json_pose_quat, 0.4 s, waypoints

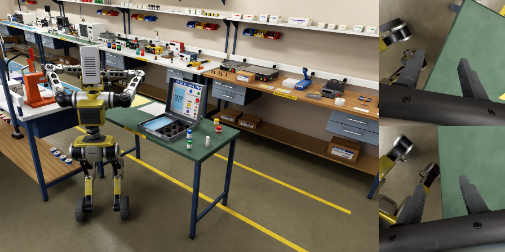R 323 -30 188, 1 0 -100, 83 -56 1, 51. L 426 124 187, 0 0 -100, 83 -56 0, 51. Base. Camera -1900 -466 1019, 89 -12 -44, -10 -99 5
{"right": {"position": [0.323, -0.030, 0.188], "rotation": [0.002, 0.882, 0.470, 0.004], "gripper": 0.051}, "left": {"position": [0.426, 0.124, 0.187], "rotation": [0.001, -0.883, -0.470, -0.002], "gripper": 0.051}, "base": [0.000, 0.000, 0.000]}

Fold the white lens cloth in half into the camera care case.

{"left": {"rotation": [0.001, -0.883, -0.470, -0.001]}, "base": [0.074, 0.000, 0.000]}
